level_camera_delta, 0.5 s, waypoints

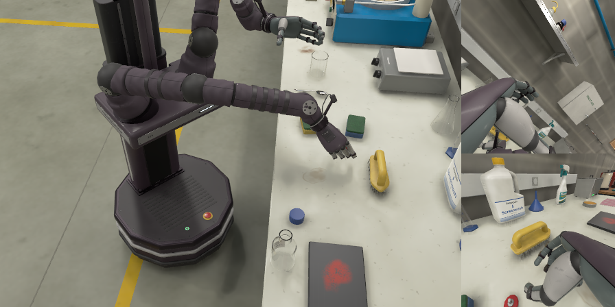R 403 1160 1162, 53 82 23, 40 0 -92, 21, tips 15 16 139, 15 68 141, 7 35 80, -9 32 70, -22 32 63. L 208 783 1277, 20 -3 -98, -98 9 -20, 114, tips 15 24 137, 21 -109 141, 4 -109 141, -13 -110 136, -28 -111 118. Camera 1209, -1 71 70, 100 1 0

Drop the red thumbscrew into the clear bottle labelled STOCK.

R504521554500500500501t500500500i500500500m500500499r500500500l500500500 L500500500500500500500
